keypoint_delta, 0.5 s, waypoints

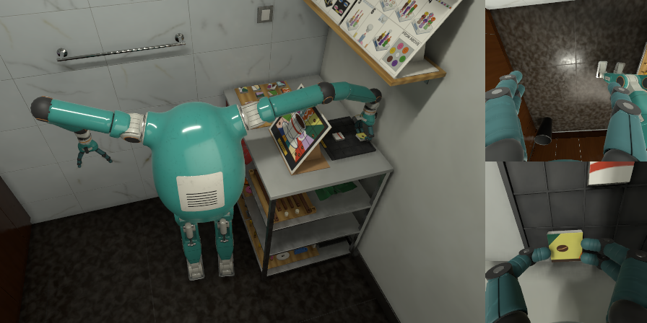R 622 1208 1345, 2 100 -7, -28 8 96, 41, tips 0 -30 130, 12 28 131, -12 28 131. L -732 1298 1236, 0 100 0, 99 0 15, 126, tips 0 75 145, 12 -74 147, -12 -74 147. Base. Camera 2109, 1 72 69, 100 -1 0

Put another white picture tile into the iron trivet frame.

R502516499496501517504498489t500511496i500491497m500491497 L500500500 B500500500
